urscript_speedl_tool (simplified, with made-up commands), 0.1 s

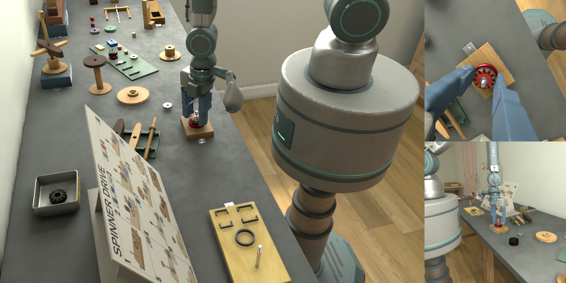R -18 658 895, 0 100 0, 80 0 -60, 39. Base. Camera 704, 1 64 77, 100 -2 0

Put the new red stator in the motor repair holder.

speedl(in_tool([0.001, -0.001, -0.020, 0.00, 0.00, 0.00]), a=5)
rq_move(254)
set_base([0.000, 0.000, 0.00])
